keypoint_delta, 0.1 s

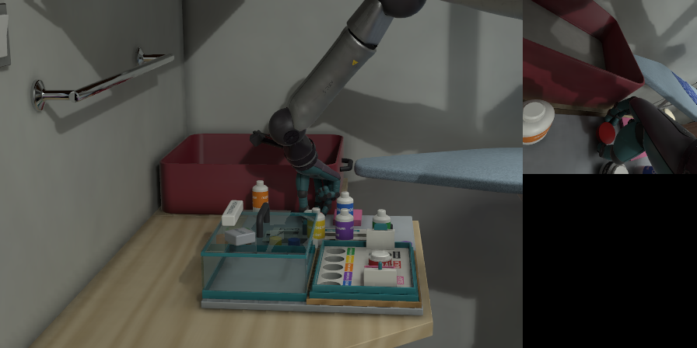R 105 512 1828, 0 100 0, 61 0 79, 39, tips 15 19 125, 24 73 126, 6 74 125, -10 40 66, -21 39 60. Base. Camera 541, 0 23 97, 100 2 0

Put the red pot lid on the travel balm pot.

R501500501510500513487501483t500504500i500494500m500495500r500500500l500500500
